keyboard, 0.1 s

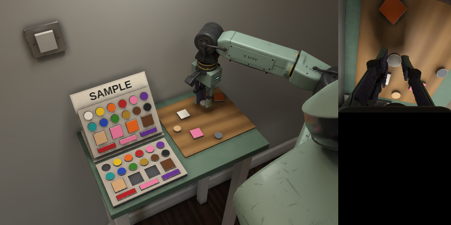R 107 774 812, 0 100 1, 67 0 -74, 24. Base. Camera 833, -1 72 70, 100 1 0

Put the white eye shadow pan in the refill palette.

> a10 s21 q1 x6
